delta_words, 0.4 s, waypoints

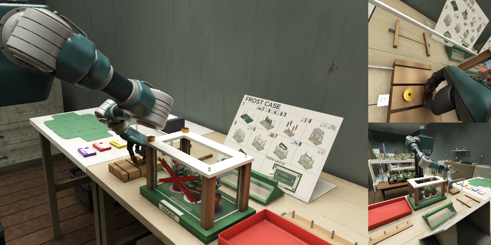R -163 513 1133, 1 100 -1, 99 -1 11, 17, tips 14 31 124, 23 61 125, 6 64 125, -10 43 56, -22 42 51. Base. Camera 565, 0 30 95, 100 -1 0

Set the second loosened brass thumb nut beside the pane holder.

R right 1 down 2 ccw 1 open 4t500497500i500503500m500503500r500500500l500500500 B500499500
